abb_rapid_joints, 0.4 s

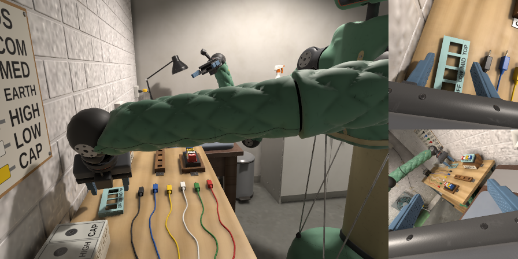R joints 19 29 34 132 -89 92 6, 583 -422 300, 64 73 -23, 63 -68 -38, 110. L joints 87 32 -96 59 -54 68 -74, 1011 189 42, -1 -58 -81, -100 2 0, 63. Torso joints 573. Base. Camera 947 765 320, -24 -94 -25, -97 26 -2
T_ROB_R: MoveAbsJ [18.7,29.0,34.4,131.5,-89.4,91.9,5.9], vmax, fine, tool0;
T_ROB_R: g_MoveTo 110.0;
T_ROB_L: MoveAbsJ [86.6,32.3,-96.1,59.0,-54.1,68.1,-73.6], vmax, fine, tool0;
T_ROB_L: g_MoveTo 62.6;
Set_torso [572.9];
Set_base [0.0,0.0,0.0];

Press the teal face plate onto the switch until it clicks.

T_ROB_L: MoveAbsJ [85.5,32.3,-96.1,58.9,-54.4,67.1,-73.7], vmax, fine, tool0;
